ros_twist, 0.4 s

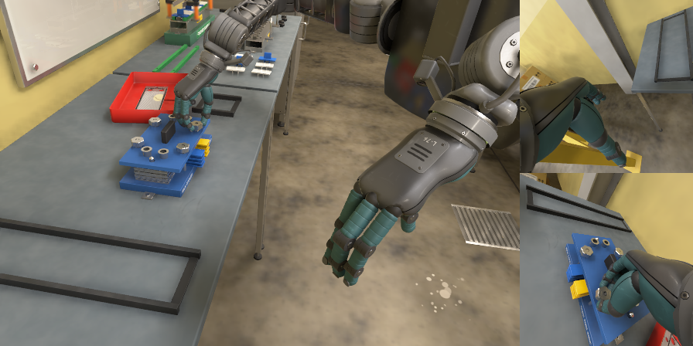R 448 -367 90, -1 1 -100, 100 8 -1, 21, tips 14 27 124, 24 63 125, 6 62 125, -11 43 56. L 497 234 229, 0 0 -100, -100 0 0, 96, tips 15 12 123, 21 -106 124, 4 -106 125, -12 -107 122. Base. Camera 792 433 533, -46 -69 -56, -85 53 5

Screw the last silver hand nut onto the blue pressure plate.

right_twist: {linear: {x: 0.000, y: -0.002, z: -0.002}, angular: {x: -0.03, y: 0.02, z: -1.76}}
right_gripper: {position: 0.006}
right_thumb: {thumb_x: 0.000, thumb_y: 0.000, thumb_z: 0.000}
right_index: {index_x: 0.000, index_y: 0.000, index_z: 0.000}
right_middle: {middle_x: 0.000, middle_y: 0.000, middle_z: 0.000}
right_ring: {ring_x: 0.000, ring_y: 0.000, ring_z: 0.000}
left_twist: {linear: {x: 0.000, y: 0.000, z: 0.000}, angular: {x: 0.00, y: 0.00, z: 0.00}}
left_gripper: {position: 0.096}
left_thumb: {thumb_x: 0.000, thumb_y: 0.000, thumb_z: 0.000}
left_index: {index_x: 0.000, index_y: 0.000, index_z: 0.000}
left_middle: {middle_x: 0.000, middle_y: 0.000, middle_z: 0.000}
left_ring: {ring_x: 0.000, ring_y: 0.000, ring_z: 0.000}
cmd_vel: {linear: {x: 0.000, y: 0.000}, angular: {z: 0.000}}
